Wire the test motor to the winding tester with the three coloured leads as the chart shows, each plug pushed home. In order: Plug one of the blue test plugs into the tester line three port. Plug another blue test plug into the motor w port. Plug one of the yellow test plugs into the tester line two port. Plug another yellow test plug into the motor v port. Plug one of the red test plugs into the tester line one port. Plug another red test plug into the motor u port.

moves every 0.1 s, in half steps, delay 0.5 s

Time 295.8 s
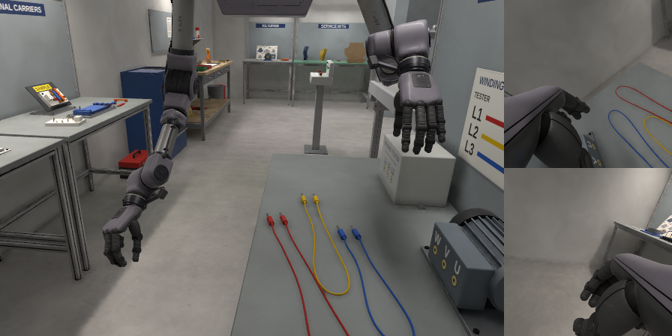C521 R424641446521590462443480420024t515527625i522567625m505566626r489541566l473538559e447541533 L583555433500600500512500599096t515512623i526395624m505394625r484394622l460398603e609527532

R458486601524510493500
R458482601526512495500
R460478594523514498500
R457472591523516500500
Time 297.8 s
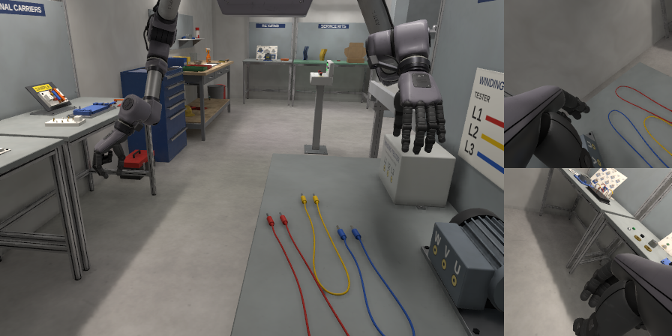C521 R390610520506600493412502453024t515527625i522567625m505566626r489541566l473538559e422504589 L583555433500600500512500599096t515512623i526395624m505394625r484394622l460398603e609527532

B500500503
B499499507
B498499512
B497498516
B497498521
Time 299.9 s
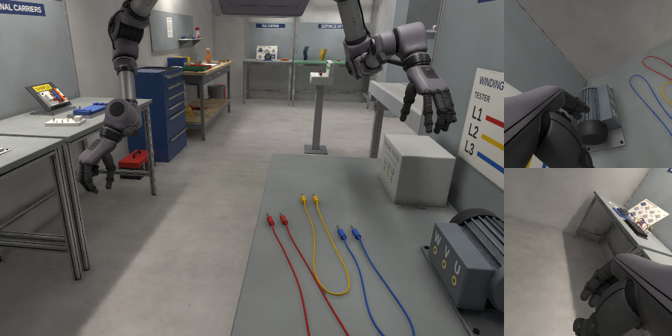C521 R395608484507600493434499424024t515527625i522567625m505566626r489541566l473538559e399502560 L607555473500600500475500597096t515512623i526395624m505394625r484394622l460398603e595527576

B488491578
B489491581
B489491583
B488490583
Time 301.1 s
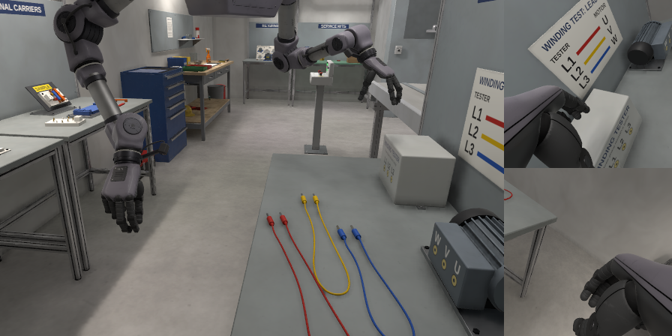C521 R438608432509600499498499400024t515527625i522567625m505566626r489541566l473538559e391502493 L607555560500600500419500558096t515512623i526395624m505394625r484394622l460398603e533527631

B487490589
B487489590
B487490587
B488490585
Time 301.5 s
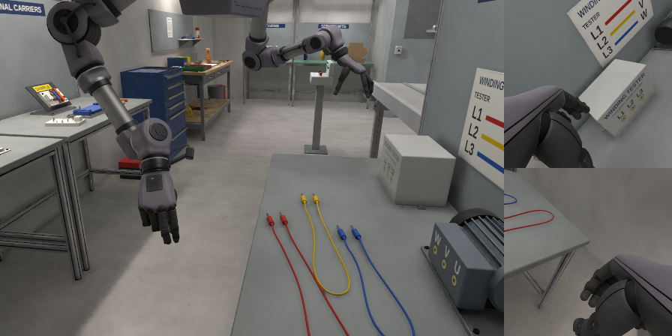C521 R462608422509600502524499403024t515527625i522567625m505566626r489541566l473538559e401502469 L592555589500600500406500535096t515512623i526395624m505394625r484394622l460398603e502527639

B488490584
B488490585
B488491584
B488491582
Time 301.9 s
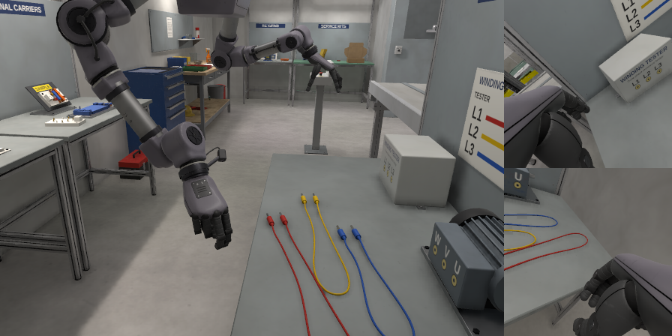C521 R488608419508600504549499413024t515527625i522567625m505566626r489541566l473538559e417502448 L569555614500600500400500509096t515512623i526395624m505394625r484394622l460398603e469527638

B488491578
B489491576
B490492573
B490492573
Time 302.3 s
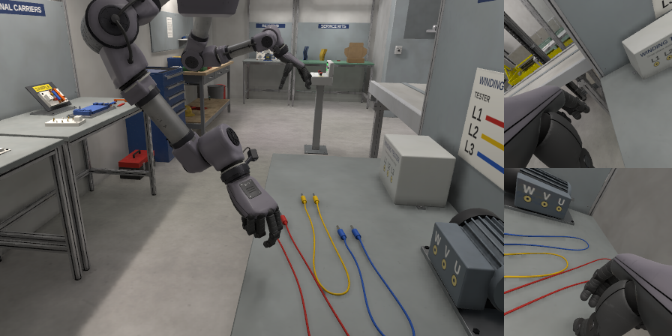C521 R509608421507600506567499425024t515527625i522567625m505566626r489541566l473538559e436502432 L546555630500600500401500487096t515512623i526395624m505394625r484394622l460398603e439527630

B490492569
B490493566
B490493564
B491494560
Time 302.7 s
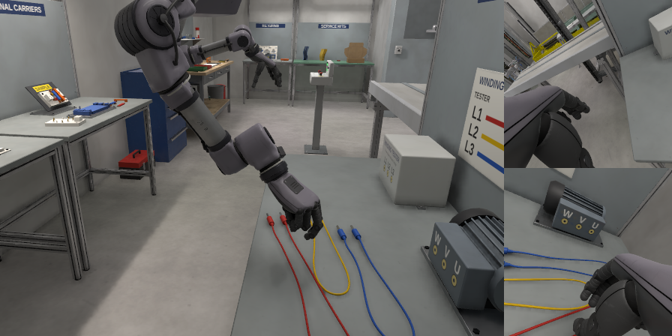C521 R533608430505600507584499446024t515527625i522567625m505566626r489541566l473538559e457502422 L514555641500600500408500462096t515512623i526395624m505394625r484394622l460398603e414527615

B492494555
B492494552
B493494549
B493495546
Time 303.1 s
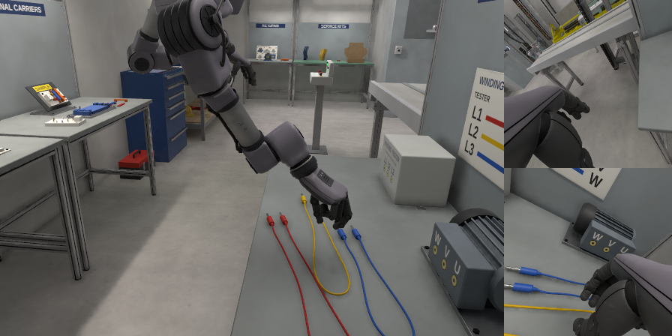C521 R551608441504600508593499464024t515527625i522567625m505566626r489541566l473538559e477502418 L488555644500600500418500443096t515512623i526395624m505394625r484394622l460398603e396527598

B494496541
B494496538
B495496533
B496497530
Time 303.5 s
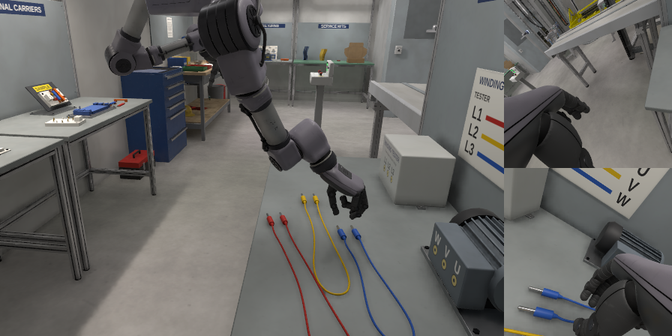C521 R562608453502600509598499480024t515527625i522567625m505566626r489541566l473538559e494502418 L467555642500600500428500430096t515512623i526395624m505394625r484394622l460398603e383527581

B496498525
B497498521
B497498516
B498499511
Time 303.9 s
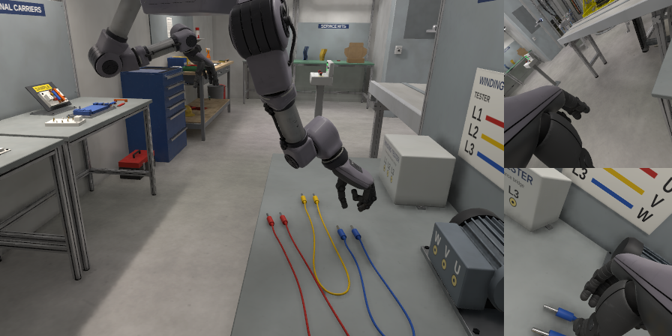C521 R570608463501600509600499493024t515527625i522567625m505566626r489541566l473538559e506502419 L451555638500600500438500422096t515512623i526395624m505394625r484394622l460398603e376527568

B499499507
hold
hold
hold
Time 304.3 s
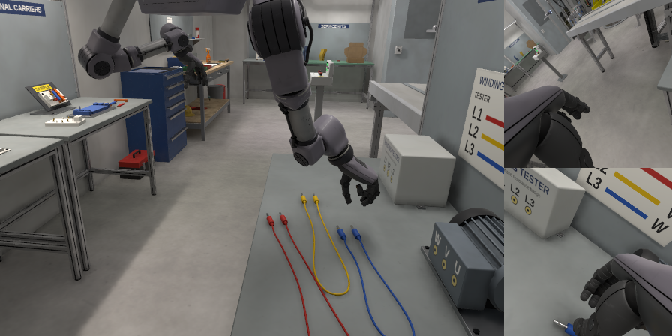C521 R574608469500600509600499501024t515527625i522567625m505566626r489541566l473538559e514502421 L442555635500600500444500417096t515512623i526395624m505394625r484394622l460398603e373527559

hold
hold
R502514487500498500500
R502532473
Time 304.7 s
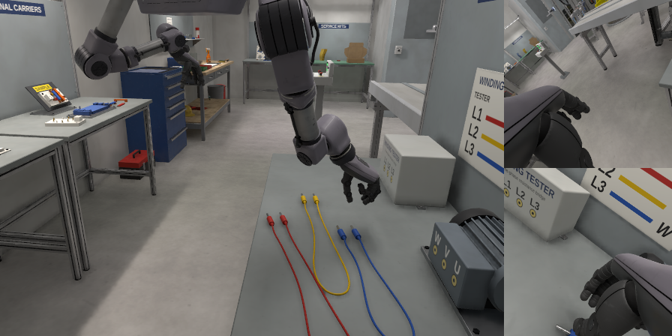C521 R575608471500600509600499503024t515527625i522567625m505566626r489541566l473538559e516502422 L439555634500600500446500416096t515512623i526395624m505394625r484394622l460398603e372527556

R505544462500496500500
R505546459500494500500
R505538465
R502528473
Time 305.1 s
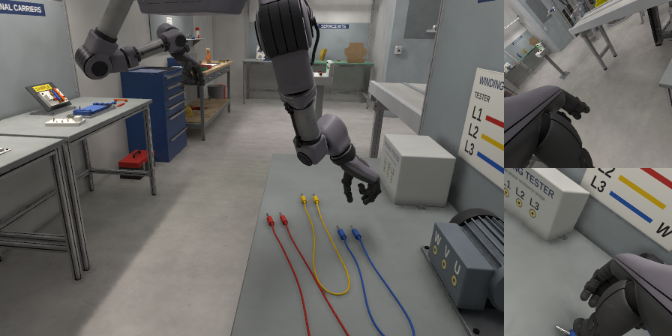C521 R575608471500600509600499503024t515527625i522567625m505566626r489541566l473538559e516502422 L439555634500600500446500416096t515512623i526395624m505394625r484394622l460398603e372527556

R500516486501498501500
R500510492
hold
R500502497
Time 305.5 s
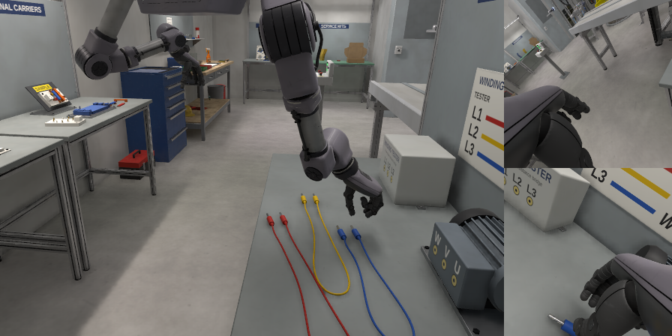C521 R576616465501600509600499506024t515527625i522567625m505566626r489541566l473538559e519504423 L439555634500600500446500416096t515512623i526395624m505394625r484394622l460398603e372527556

hold
hold
R496510507
R491520511499498501500
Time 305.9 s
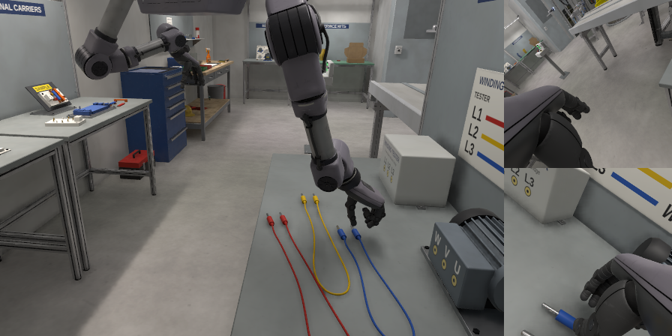C521 R576620461500600510600499507024t515527625i522567625m505566626r489541566l473538559e521505424 L439555634500600500446500416096t515512623i526395624m505394625r484394622l460398603e372527556

R491530511
R496532504499498499500
R499528501
R500522500
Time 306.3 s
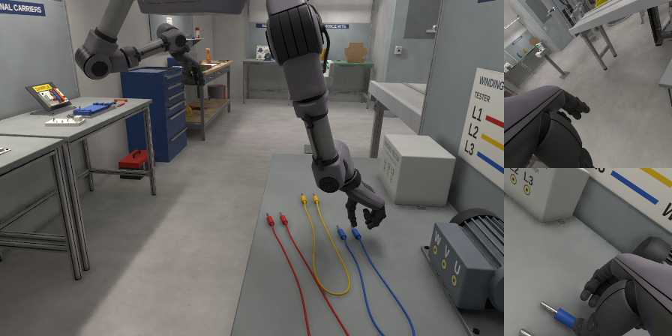C521 R576621460500600510600500507024t515527625i522567625m505566626r489541566l473538559e521505424 L439555634500600500446500416096t515512623i526395624m505394625r484394622l460398603e372527556

R500516500
R500510500
hold
Rm500501500
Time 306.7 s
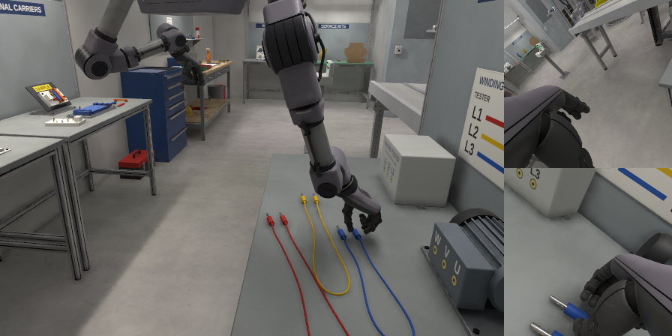C521 R575626462500600509600499509024t515527625i522567625m505566626r489541566l473538559e520510428 L439555634500600500446500416096t515512623i526395624m505394625r484394622l460398603e372527556

hold
hold
Rt500504500i500497500m500497500
Rt500506500i500496500m500496500
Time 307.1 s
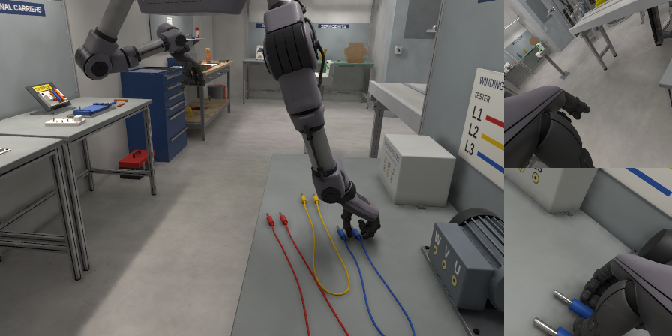C521 R575630462500600509600499509024t515527625i522567625m505566625r489541566l473538559e521513430 L439555634500600500446500416096t515512623i526395624m505394625r484394622l460398603e372527556

Ri500496500m500495500
Rt500505500i500496500m500496500
Rt500505500i500496500m500496500
Rt500500499i500496500m500498500
Rt501508497i500497499m500497499
Rt502523491i499490496m500491496r500500498l500500498
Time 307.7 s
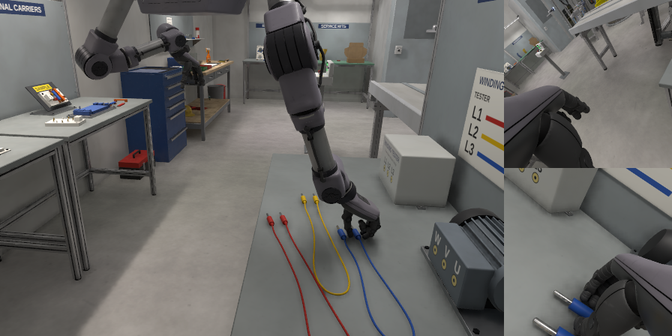C521 R575630462500600509600499509019t515530625i522564625m505564625r489541566l473538559e521513430 L439555634500600500446500416096t515512623i526395624m505394625r484394622l460398603e372527556

Rt504536483i499484493m500484492r500500497
Rt505538481i498481492m500482491l500500497
Rm500482490r500500497
Rr500500497l500500498
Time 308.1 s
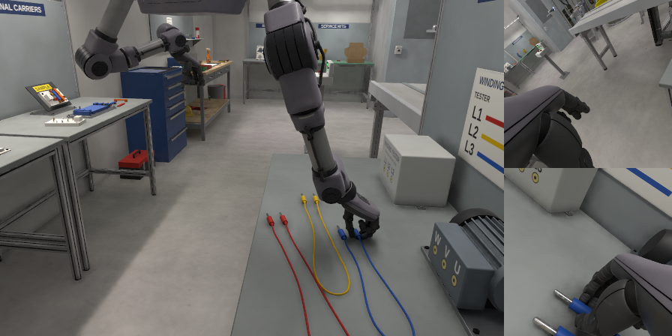C521 R575630462500600509600499509013t515533625i522561625m505561625r489541566l473538559e521513430 L439555634500600500446500416096t515512623i526395624m505394625r484394622l460398603e372527556

Rm500481490l500500498
Rr500500497l500500498
hold
R501494501r500501497l500501498
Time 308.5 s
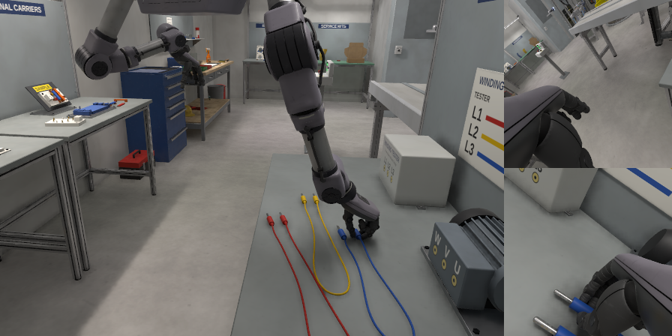C521 R575630462500600509600499509009t514536624i522560625m505560625r489541563l473538557e521513430 L439555634500600500446500416096t515512623i526395624m505394625r484394622l460398603e372527556

R507482504500502500500
R514464509500506500500
R520450515500508500500t506536481r500501498l500501498
R521444524500514500500
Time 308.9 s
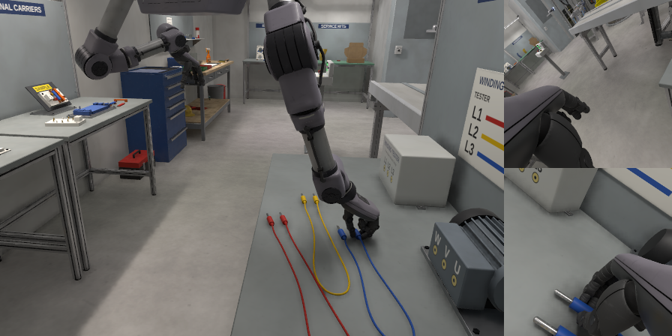C521 R575630462500600509600499509009t514536624i522560625m505560625r489541559l473538554e521513430 L439555634500600500446500416096t515512623i526395624m505394625r484394622l460398603e372527556

R521452533501524501500
R519464554504538501500
R518478577506554503500
R517490595504564504500
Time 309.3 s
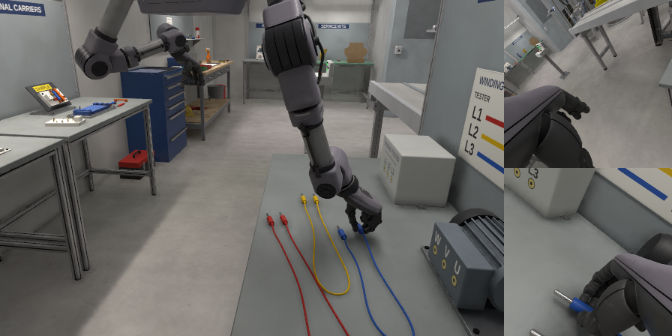C521 R577624464500600509600500506009t514536624i522560625m505560625r488542557l473539553e520511429 L439555634500600500446500416096t515512623i526395624m505394625r484394622l460398603e372527556

R516492604506568506500
R516490606506568506500
R518490602506568506500
R519490606506570506500
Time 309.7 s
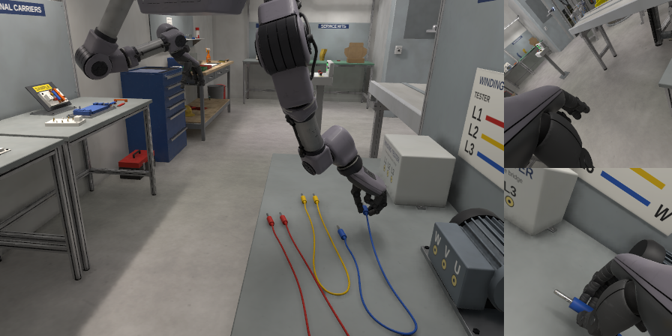C521 R581615472500599511599501485009t515536624i522560625m505560625r488542556l472539551e517510427 L439555634500600500446500416096t515512623i526395624m505394625r484394622l460398603e372527556

R519490604504568504500
R519490604504570504500
R519490604506570506500
R519490601506570506500
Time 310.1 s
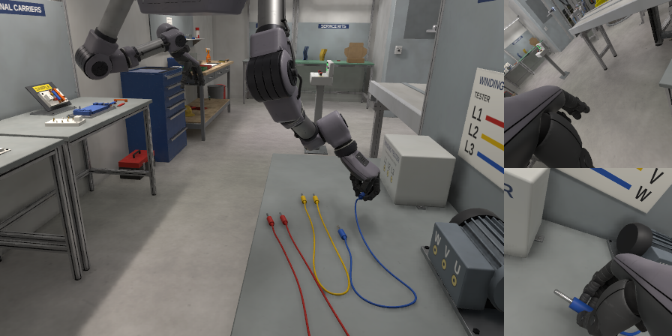C521 R584613493502599515580507441009t515536624i522560625m505560625r488542556l472539551e512526444 L439555634500600500446500416096t515512623i526395624m505394625r484394622l460398603e372528556

R518492591506568506500
R523504573504556504500
R530524554501536504500
R530532535500520503500
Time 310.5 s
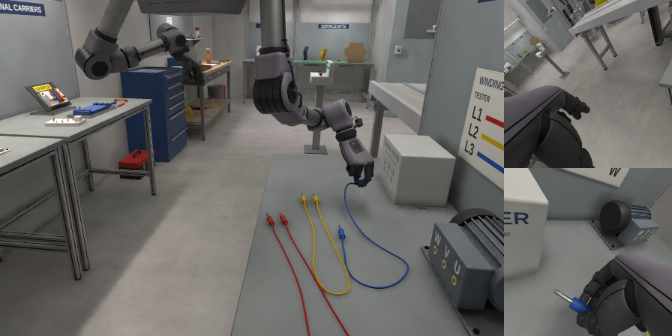C521 R588612515506598518542513410009t515536624i522560625m505560625r488542556l472539551e516539471 L439555634500600500446500416096t515512623i526395624m505394625r484394622l460398603e372528556

R524526519500510500500
R514518509501506499500
R506508503
R503502500
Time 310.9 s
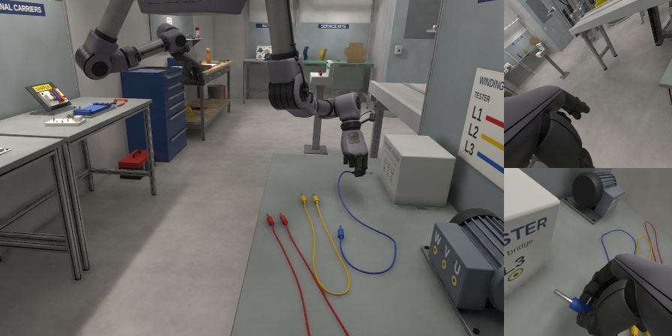C521 R592611531511598518502518402009t515536624i522560625m505560625r488542556l472539551e527541495 L439555634500600500446500416096t515512623i526395624m505394625r484394622l460398603e372528556

Rt507535481i498480491r500501500l500501500
hold
hold
hold
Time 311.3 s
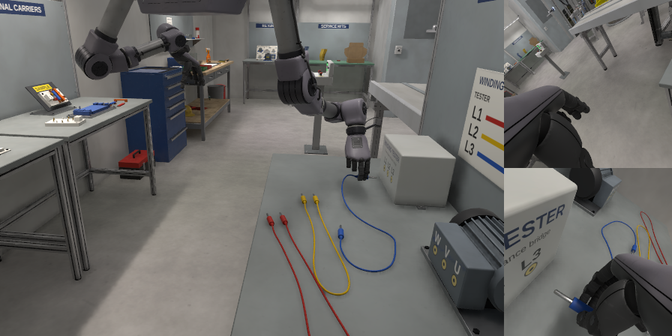C521 R597617536512598517491518402009t515536624i522560625m505560625r488542556l472539551e534539505 L439555634500600500446500416096t515512623i526395624m505394625r484394622l460398603e372527556

R514500495
R528498489501502501500
R540496487
R540498489
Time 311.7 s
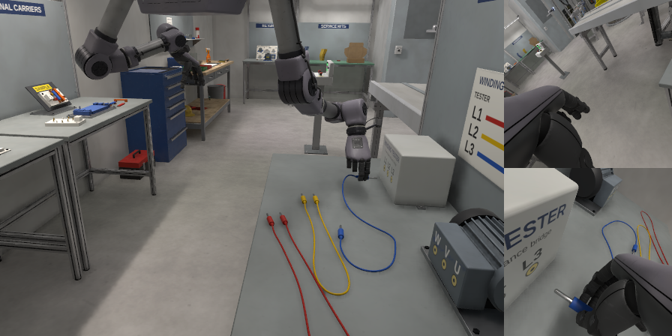C521 R597617536512598517491518402009t515536624i522561625m505560625r488543556l472540551e534539505 L439555634500600500446500416096t515512623i526395624m505394625r484394622l460398603e372527556

R533500494
R527498496
R521500496
R517500497
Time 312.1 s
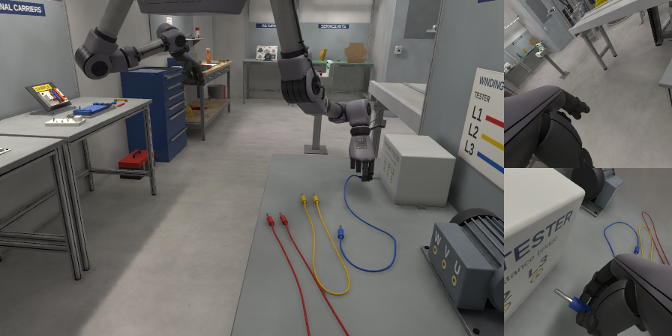C521 R601617535512598518491519402009t516536624i522561625m505560625r488543556l472540551e536538505 L439555634500600500446500416096t515512623i526395624m505394625r484394622l460398603e372527556

R510500499
hold
hold
hold
